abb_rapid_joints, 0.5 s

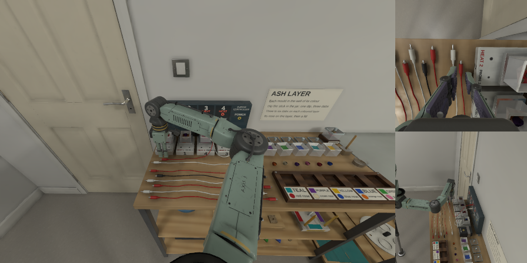R joints 29 95 -82 95 97 -96 -24, 728 177 860, 0 4 -100, 100 1 0, 18. Torso joints 598. Base. Camera 243 1 1343, 81 1 -59, 2 -100 0
MoveAbsJ [29.4,95.2,-81.8,95.5,96.7,-95.7,-23.7], vmax, fine, tool0;
g_MoveTo 17.7;
Set_torso [597.9];
Set_base [0.0,0.0,0.0];

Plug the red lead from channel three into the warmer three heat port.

MoveAbsJ [31.2,92.0,-84.5,97.4,93.4,-93.2,-24.7], vmax, fine, tool0;
Set_base [0.2,0.0,0.0];
